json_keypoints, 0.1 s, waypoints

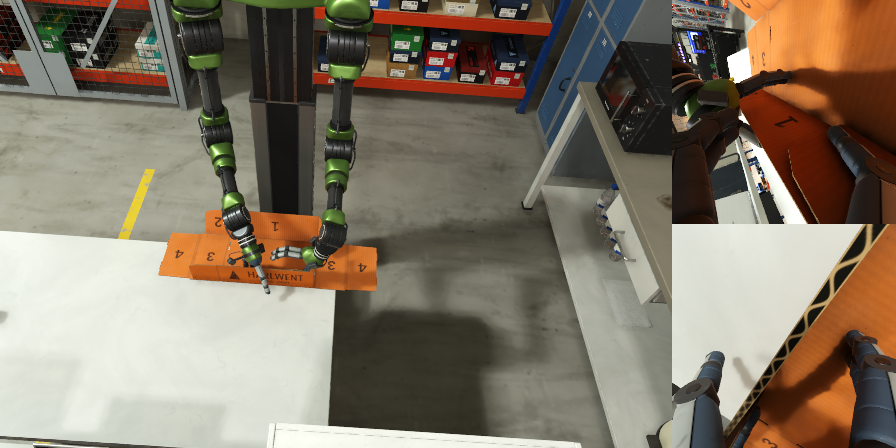R 511 -35 836, 21 14 -97, -80 -55 -25, 126, tips 0 -76 145, 12 74 147, -12 74 146. L 492 57 892, 2 -87 -50, 10 50 -86, 99, tips 0 58 145, 12 -58 146, -12 -58 147. Base. Camera 1489 193 2354, -63 2 -77, -4 100 5
{"right": {"points": [486.3, -52.1, 952.4, 569.4, 5.3, 854.8, 453.0, -74.9, 817.9], "thumb": [0.0, -76.3, 145.2], "index": [11.5, 74.3, 146.6], "middle": [-11.5, 74.1, 146.3]}, "left": {"points": [490.1, 160.8, 952.3, 498.2, 86.6, 841.1, 486.2, 27.2, 943.4], "thumb": [0.0, 58.2, 145.5], "index": [11.5, -57.8, 146.5], "middle": [-11.5, -57.9, 146.8]}, "base": [0.0, 0.0, 0.000]}

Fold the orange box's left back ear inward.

{"right": {"points": [478.4, -53.8, 941.0, 563.2, 7.8, 847.4, 449.7, -73.8, 805.0], "thumb": [0.0, -75.5, 145.7], "index": [11.5, 72.3, 147.6], "middle": [-11.5, 72.0, 148.3]}, "left": {"points": [437.4, 221.7, 954.4, 445.0, 147.1, 843.3, 433.7, 88.0, 946.3], "thumb": [0.0, 58.9, 145.5], "index": [11.5, -58.2, 146.4], "middle": [-11.5, -57.7, 146.7]}, "base": [-0.1, 0.1, 0.000]}
